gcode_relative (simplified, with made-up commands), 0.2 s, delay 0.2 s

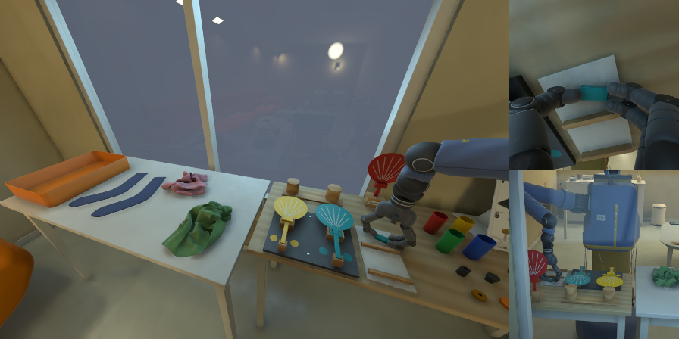R 721 -287 13, -1 0 -100, -32 -95 0, 37, tips 0 -31 158, 15 29 160, -15 29 160. Camera 141 25 579, 81 30 -50, 34 -94 -1

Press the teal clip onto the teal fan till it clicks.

G91 G1 X-2.1 Y7.1 Z20.2 A0.0 B0.0 C0.0 S21.3
M100 (index) 0.0 -1.0 0.4
